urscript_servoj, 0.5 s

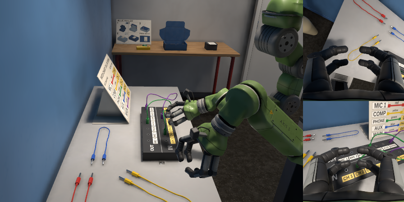R joints -14 -54 46 113 -22 -62 146, 465 -234 155, 83 -31 -45, -32 -94 6, 15, tips 18 -15 130, 18 16 131, -18 15 131, -18 -15 130. L joints -4 -47 80 97 45 -125 162, 458 166 210, 49 -5 -87, 34 -91 25, 23, tips 18 20 130, 18 -20 130, -18 -20 131, -18 20 131. Torso joints 713. Base. Camera 605 718 678, -7 -90 -43, -100 6 3
servoj([-0.2361, -0.9393, 0.7967, 1.9664, -0.3817, -1.0854, 2.5454]) # right
rq_move(224) # right
set_thumb([0.018, -0.015, 0.130]) # right
set_index([0.018, 0.016, 0.131]) # right
set_middle([-0.018, 0.015, 0.131]) # right
set_ring([-0.018, -0.015, 0.130]) # right
servoj([-0.0701, -0.8235, 1.3913, 1.6948, 0.7775, -2.1732, 2.8299]) # left
rq_move(207) # left
set_thumb([0.018, 0.020, 0.130]) # left
set_index([0.018, -0.020, 0.130]) # left
set_middle([-0.018, -0.020, 0.131]) # left
set_ring([-0.018, 0.020, 0.131]) # left
set_torso([0.713])
set_base([0.000, 0.000, 0.0000])

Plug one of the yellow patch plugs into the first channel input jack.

servoj([-0.3580, -0.7873, 1.1070, 1.7816, -0.0618, -1.6410, 2.1240]) # right
set_index([0.018, 0.015, 0.130]) # right
set_middle([-0.018, 0.016, 0.130]) # right
set_ring([-0.018, -0.016, 0.130]) # right
set_base([0.000, 0.000, -0.0001])
